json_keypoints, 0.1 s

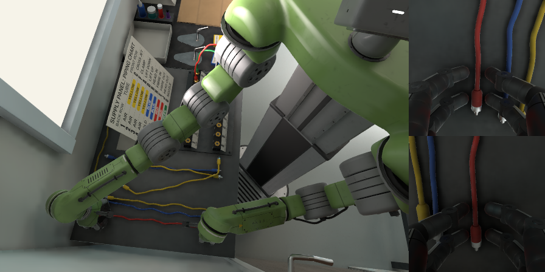R 646 -233 815, -3 4 -100, 71 70 0, 17, tips 19 -16 147, 18 17 147, -18 18 146, -18 -18 146. L 373 46 816, 3 -3 -100, -71 -70 0, 18, tips 18 17 147, 18 -17 147, -18 -18 146, -18 19 146. Base. Camera 428 52 1776, -27 -28 -92, -78 63 3
{"right": {"points": [649.7, -237.3, 935.3, 632.9, -246.1, 815.4, 659.4, -220.1, 815.5], "thumb": [18.8, -15.9, 146.7], "index": [18.4, 17.2, 146.5], "middle": [-18.4, 17.8, 146.4], "ring": [-18.4, -18.5, 146.2]}, "left": {"points": [369.4, 49.7, 935.4, 360.0, 32.6, 815.5, 386.9, 59.1, 815.6], "thumb": [18.2, 16.6, 147.2], "index": [18.4, -17.2, 147.1], "middle": [-18.4, -18.0, 146.4], "ring": [-18.4, 18.7, 146.4]}, "base": [0.0, 0.0, 0.000]}

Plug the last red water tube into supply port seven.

{"right": {"points": [649.4, -237.6, 929.9, 634.4, -242.9, 810.1, 655.0, -222.6, 810.1], "thumb": [18.8, -10.6, 146.2], "index": [18.4, 12.6, 146.5], "middle": [-18.4, 14.2, 146.4], "ring": [-18.4, -15.3, 146.3]}, "left": {"points": [368.6, 50.5, 929.8, 363.1, 35.9, 809.9, 383.1, 55.6, 809.9], "thumb": [18.2, 10.7, 146.1], "index": [18.4, -11.2, 146.0], "middle": [-18.4, -13.5, 146.4], "ring": [-18.4, 14.0, 146.8]}}
